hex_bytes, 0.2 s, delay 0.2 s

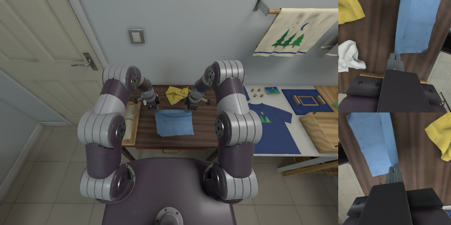R 118 727 480, -20 98 1, 1 0 100, 3. L -83 729 487, 20 98 0, -2 0 -100, 2. Base. Head 0 57. Camera 1627, 0 84 54, 100 0 0

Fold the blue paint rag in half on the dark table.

800806808800800800F218007F9802800800800FFF800800800800800
